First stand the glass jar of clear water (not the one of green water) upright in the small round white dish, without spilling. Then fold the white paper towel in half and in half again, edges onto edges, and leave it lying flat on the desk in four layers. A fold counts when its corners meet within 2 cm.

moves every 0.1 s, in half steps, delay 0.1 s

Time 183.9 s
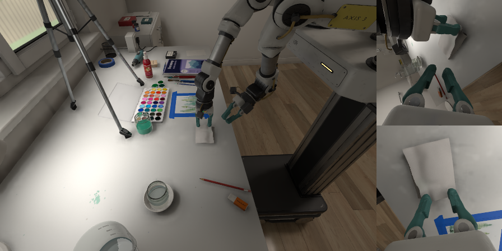C545 R512644398500599486400500500032e553532433 L532624386428560466564577500013e557523370

R502500500
R502474502
R500448504
R502432504
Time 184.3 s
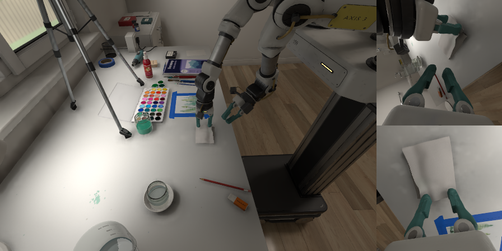C545 R512640398500599486400500500032e553528433 L532624385428560466564577500013e557523370

R502426504
R502430504
R502446504
R502464502
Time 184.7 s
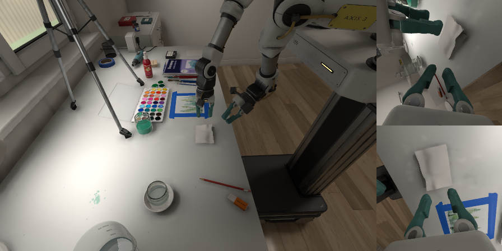C545 R512627399500599486400500500032e554515435 L532624385428560466564577500013e557523370

R502482500
R502492500
hold
hold
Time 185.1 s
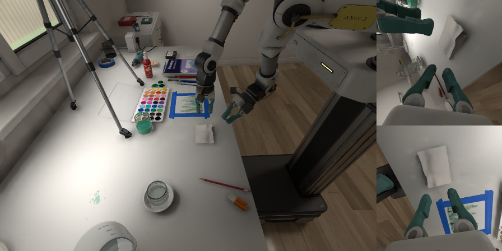C545 R512625399500599486400500500032e554514436 L532624385428560466564577500013e557523370

hold
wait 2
R502498498
hold
hold
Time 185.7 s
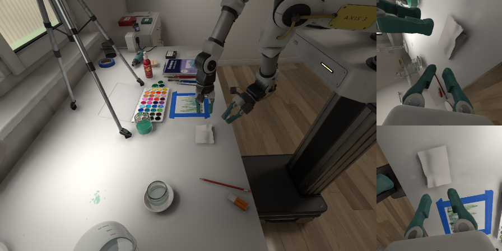C545 R512625399500599486400500500032e554514436 L532624385428560466564577500013e557523370

hold
hold
hold
hold
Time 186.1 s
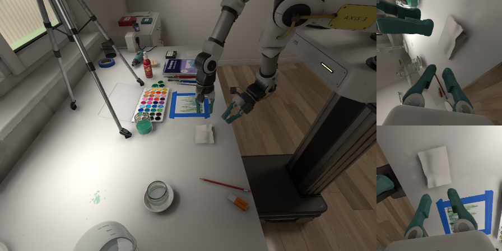C545 R512625399500599486400500500032e554514436 L532624385428560466564577500013e557523370

hold
hold
hold
hold
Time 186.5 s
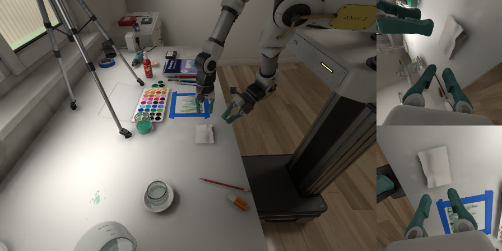C545 R512625399500599486400500500032e554514436 L532624385428560466564577500013e557523370

done
